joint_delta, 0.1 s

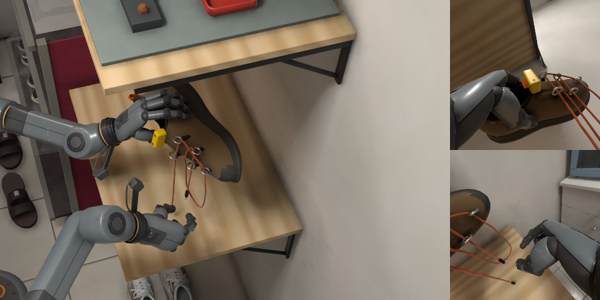R joints 15 64 -32 124 23 -59 134, 603 -215 168, 48 63 -61, 61 -74 -29, 12, tips 17 27 123, 25 66 125, 6 43 74, -13 40 66. L joints 27 14 -39 85 -101 -35 124, 654 -58 275, 94 -27 -19, -20 -1 -98, 58, tips 17 -9 124, 27 -81 125, 6 -85 125, -16 -88 121. Torso joints 653. Camera 323 -1005 1558, 25 53 -81, 93 -36 5

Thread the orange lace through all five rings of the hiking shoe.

R535456459461471492506501t500500500i500501500m500500501r500500501 L500500500501498497503485t506449484i500528494m500515498r494506500
